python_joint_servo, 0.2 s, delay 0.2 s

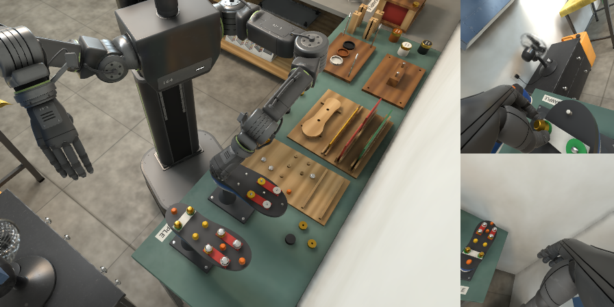R joints 6 122 25 100 -64 76 -158, 434 -369 476, 0 0 -100, 100 0 0, 81, tips 13 -10 103, 18 89 104, 3 90 105, -11 90 102, -24 88 86. L joints 97 19 -97 89 117 -54 -35, 479 -73 198, 0 0 -100, 11 99 0, 6, tips 12 -27 104, 13 -52 105, 5 -38 53, -8 -36 47, -18 -35 43. Torso joints 661. Base. Camera 891 -315 1015, -47 30 -83, 52 85 2
right.servo_j([0.100, 2.133, 0.431, 1.746, -1.123, 1.321, -2.753])
right.gripper.move(0.081)
right.move_thumb(0.013, -0.010, 0.103)
right.move_index(0.018, 0.089, 0.104)
right.move_middle(0.003, 0.090, 0.105)
right.move_ring(-0.011, 0.090, 0.102)
right.move_little(-0.024, 0.088, 0.086)
left.servo_j([1.693, 0.334, -1.687, 1.549, 2.034, -0.936, -0.604])
left.gripper.move(0.006)
left.move_thumb(0.012, -0.027, 0.104)
left.move_index(0.013, -0.052, 0.105)
left.move_middle(0.005, -0.038, 0.053)
left.move_ring(-0.008, -0.036, 0.047)
left.move_little(-0.018, -0.035, 0.043)
torso.move(0.661)
base.move(0.000, 0.000, 0.000)

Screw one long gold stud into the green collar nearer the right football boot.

left.servo_j([1.963, 0.312, -1.968, 1.830, 1.448, -0.694, 0.721])
left.gripper.move(0.009)
left.move_thumb(0.012, -0.024, 0.104)
left.move_index(0.013, -0.055, 0.105)
left.move_ring(-0.009, -0.035, 0.047)
